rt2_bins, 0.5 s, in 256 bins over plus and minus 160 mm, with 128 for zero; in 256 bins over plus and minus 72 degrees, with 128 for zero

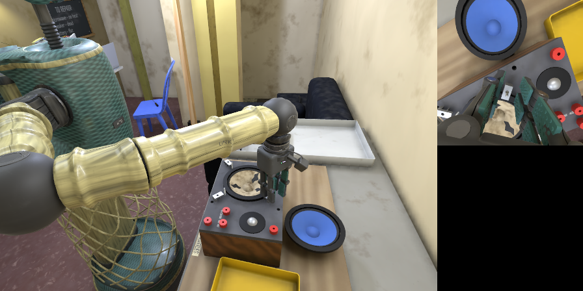R 808 -152 1052, 0 0 -100, -64 -77 1, 27. Base. Camera 854 -664 1551, -30 78 -56, 95 30 -8

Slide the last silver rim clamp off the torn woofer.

0 127 128 113 128 128 127 193 128 128 128
